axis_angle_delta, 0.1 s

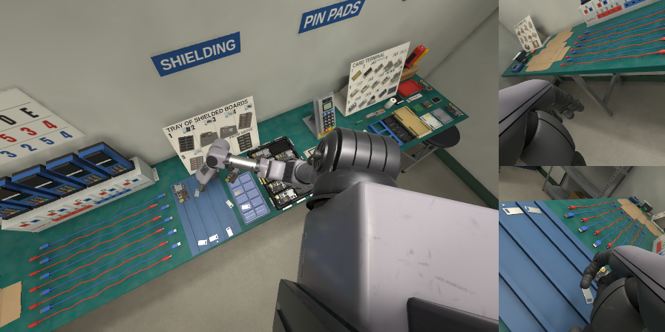R 428 -285 62, 0 2 -100, 56 83 1, 29, tips 15 16 109, 24 77 110, 5 43 74, -11 40 66, -27 38 59. L 299 360 194, 0 0 -100, -100 0 0, 96, tips 15 12 123, 26 -105 124, 5 -106 125, -16 -106 122, -40 -102 103. Base. Head -76 66. Camera 174 -58 900, 10 -40 -91, -97 -24 0

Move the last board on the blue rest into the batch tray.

right position: 5.0 2.3 -0.5; rotation: -0.02 -0.08 -1.00 7.0; gripper: 2.9; thumb: 0.0 0.0 0.0; index: 0.0 0.0 0.0; middle: 0.0 0.0 -0.1; ring: 0.0 0.0 -0.1; little: 0.0 0.0 0.0
left position: 0.0 0.0 0.0; rotation: -0.95 0.27 -0.18 0.1
head: 0.1 0.0
